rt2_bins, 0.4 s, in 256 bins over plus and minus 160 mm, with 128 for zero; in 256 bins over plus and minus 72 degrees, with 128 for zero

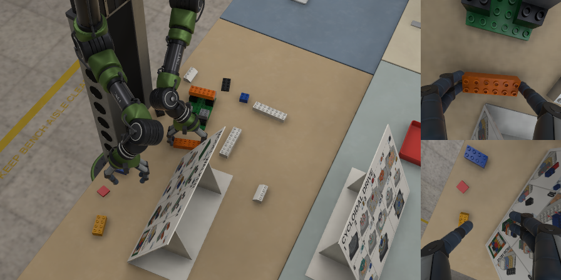R 278 -383 163, 0 0 -100, 68 74 0, 63, tips 0 -40 145, 12 40 146, -12 40 146. L 278 -89 21, 0 0 -100, 89 45 0, 91, tips 0 55 145, 12 -54 146, -12 -54 147. Base. Camera 941 -926 1536, -32 48 -82, 81 58 2

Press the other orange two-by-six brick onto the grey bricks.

0 128 128 128 128 128 128 128 128 128 128 128 128 128 128 128 128 117 155 165 130 128 124 105 128 108 123 128 144 125 128 146 125 128 128 128
